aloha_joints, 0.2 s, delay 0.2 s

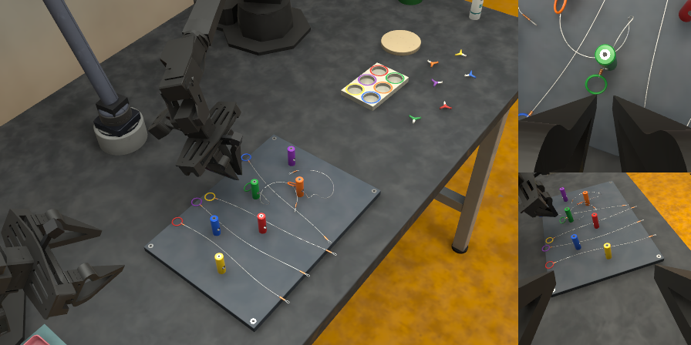R joints -4 -30 138 58 66 89, 306 -329 193, 30 76 -58, 91 -40 -6, 66. L joints 72 44 54 -20 84 -102, 293 -21 50, 30 15 -94, 9 -99 -13, 11. Camera 759 -598 819, -40 56 -72, 85 52 -7
[1.253, 0.776, 0.950, -0.343, 1.470, -1.778, 0.16, -0.072, -0.524, 2.413, 1.019, 1.147, 1.546, 1.00]

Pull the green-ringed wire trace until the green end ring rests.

[1.195, 0.845, 0.741, -0.241, 1.654, -1.624, 0.22, -0.072, -0.524, 2.413, 1.019, 1.147, 1.546, 1.00]
